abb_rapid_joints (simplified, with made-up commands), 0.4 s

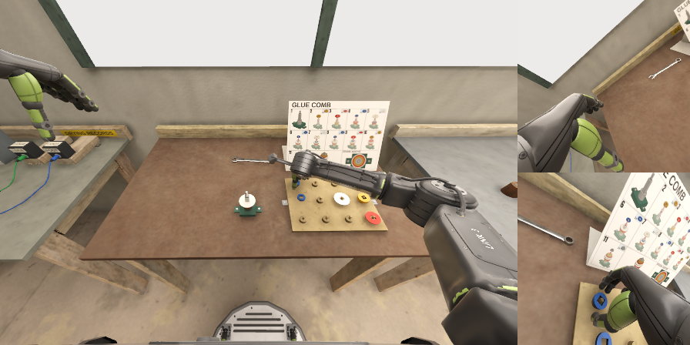R joints 70 32 -86 91 35 -80 89, 573 -154 23, 1 1 -100, 92 -39 1, 44, tips 15 17 125, 24 77 125, 6 76 125, -10 40 66, -22 39 60. L joints 106 75 -63 103 86 -97 27, 433 392 380, 0 0 -100, -100 0 0, 96, tips 15 12 123, 21 -106 124, 4 -106 125, -13 -107 122, -28 -104 102. Torso joints 454. Base. Head 0 46. Camera 104 2 562, 69 0 -72, 0 -100 0
T_ROB_R: MoveAbsJ [70.0,32.1,-86.1,91.4,35.2,-80.0,88.7], v10, fine, tool0;
T_ROB_R: g_MoveTo 44.5;
T_ROB_R: Set_thumb [14.9,17.1,124.7];
T_ROB_R: Set_index [23.9,76.6,125.1];
T_ROB_R: Set_middle [6.4,76.4,125.1];
T_ROB_R: Set_ring [-10.0,40.0,66.4];
T_ROB_R: Set_little [-21.6,38.9,59.8];
T_ROB_L: MoveAbsJ [106.1,74.7,-63.4,103.3,86.2,-97.4,27.2], v10, fine, tool0;
T_ROB_L: g_MoveTo 96.0;
T_ROB_L: Set_thumb [15.1,12.0,123.1];
T_ROB_L: Set_index [21.1,-105.7,124.2];
T_ROB_L: Set_middle [4.0,-106.2,125.3];
T_ROB_L: Set_ring [-12.5,-106.9,121.5];
T_ROB_L: Set_little [-28.1,-104.4,102.2];
Set_torso [454.0];
Set_base [0.0,0.0,0.0];
Set_head [0.1,45.9];

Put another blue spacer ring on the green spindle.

T_ROB_R: g_MoveTo 28.6;
T_ROB_R: Set_thumb [14.9,26.2,124.7];
T_ROB_R: Set_index [23.9,68.8,125.1];
T_ROB_R: Set_middle [6.4,67.6,125.1];
T_ROB_R: Set_ring [-10.1,40.0,65.8];
T_ROB_R: Set_little [-21.0,38.8,60.0];
Set_base [0.0,-0.2,0.0];
